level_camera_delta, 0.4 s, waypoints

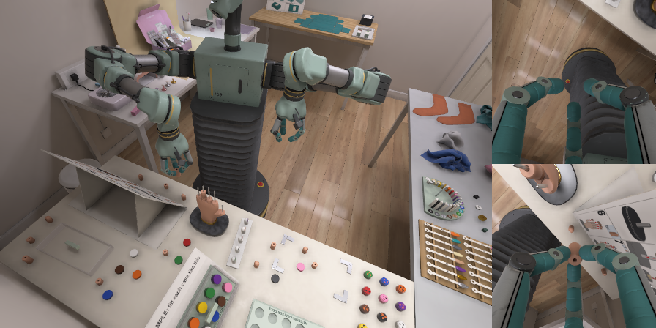R -194 614 534, -1 100 0, -100 -1 1, 12, tips 0 -13 146, 13 8 146, -12 7 146. L 157 520 617, 0 100 0, -82 1 -58, 28, tips 0 22 147, 19 -11 147, -19 -11 147. Base. Camera 844, 4 73 68, 100 -6 0

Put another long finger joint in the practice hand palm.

R607455435500489499488t500508497i488495494m511494494 L500500500500500500501i500500500m500500500 B500500500
